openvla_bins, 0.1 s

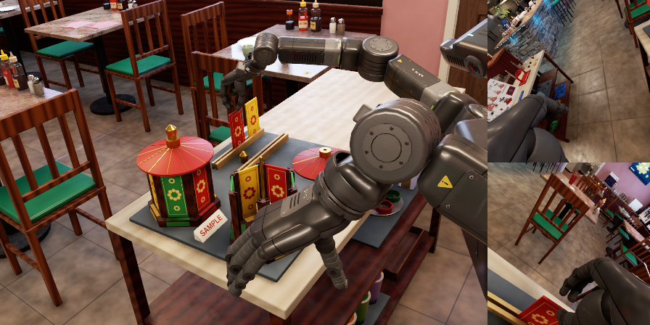R -30 -177 1445, 1 84 55, -83 -30 47, 16, tips 15 31 124, 24 62 125, 6 63 125, -10 41 66, -21 39 60. L 54 136 558, 8 86 51, 98 2 -19, 96, tips 15 12 123, 21 -106 124, 4 -106 125, -13 -107 122, -28 -104 102. Base. Camera 748, -8 -86 -51

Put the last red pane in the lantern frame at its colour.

128 132 131 128 128 128 22 128 129 128 128 126 128 128 126 128 128 128 128 128 128 128 128 128 128 128 128 128 255 128 128 128 128 128 128 128 128 128 128 128 128 128 128 128 128 128 128
